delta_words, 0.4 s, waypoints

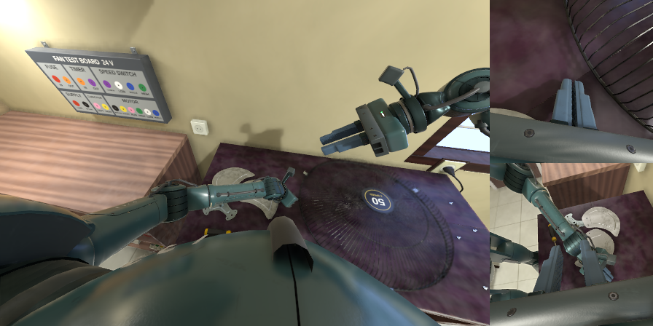R 188 256 281, -76 64 15, 19 0 98, 24. L 195 623 367, 53 77 35, 55 0 -84, 3. Base. Head 11 49. Camera 1394, 0 75 66, 100 0 0

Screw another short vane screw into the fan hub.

R right 0 L up 13 near 1 close 3 B500500500 E500499
